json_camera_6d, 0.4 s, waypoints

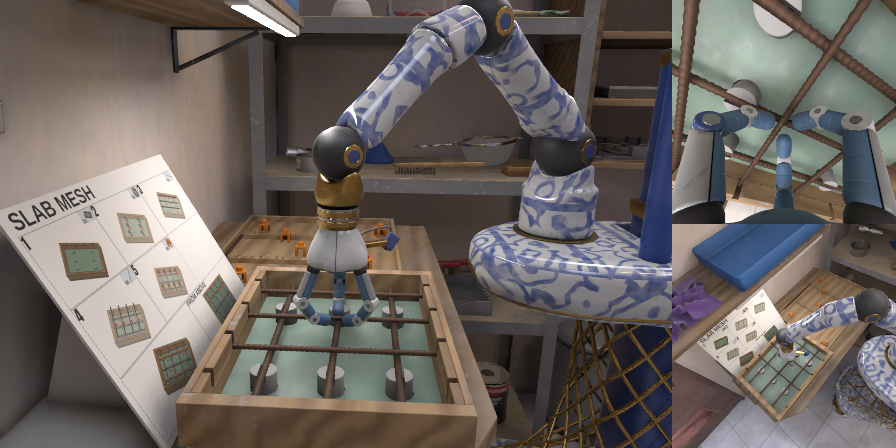R 1 146 789, -1 97 25, -7 25 -97, 22, tips 0 -20 133, 16 9 132, -16 9 133. Base. Camera 390, 1 -96 -26
{"arm": {"position": [0.001, 0.146, 0.789], "rotation": [0.998, 0.028, -0.065, -0.069, 0.253, -0.965], "gripper": 0.022, "thumb": [0.000, -0.020, 0.133], "index": [0.016, 0.009, 0.132], "middle": [-0.016, 0.009, 0.133]}, "base": [0.000, 0.000, 0.000]}

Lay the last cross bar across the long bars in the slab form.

{"arm": {"position": [0.002, 0.128, 0.785], "rotation": [0.998, 0.027, -0.065, -0.069, 0.253, -0.965], "gripper": 0.021, "thumb": [0.000, -0.018, 0.133], "index": [0.016, 0.010, 0.132], "middle": [-0.016, 0.009, 0.132]}, "base": [0.000, 0.000, 0.000]}
